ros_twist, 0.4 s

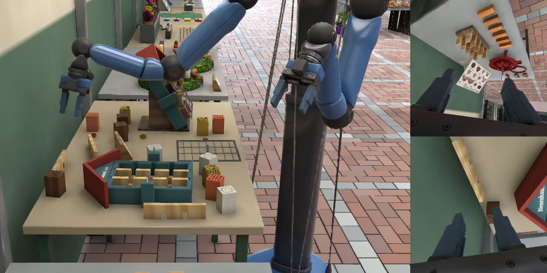R 506 -665 232, 32 -6 -95, -34 93 -17, 42. L 555 132 406, 69 -12 -71, 17 99 0, 72. Base. Camera 1761 509 797, -83 -42 -36, -46 89 2

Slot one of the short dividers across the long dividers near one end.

right_twist: {linear: {x: 0.019, y: -0.090, z: 0.031}, angular: {x: -0.04, y: 0.01, z: 0.39}}
right_gripper: {position: 0.042}
left_twist: {linear: {x: 0.000, y: 0.000, z: 0.000}, angular: {x: 0.00, y: 0.00, z: 0.00}}
left_gripper: {position: 0.072}
cmd_vel: {linear: {x: 0.000, y: 0.000}, angular: {z: 0.000}}
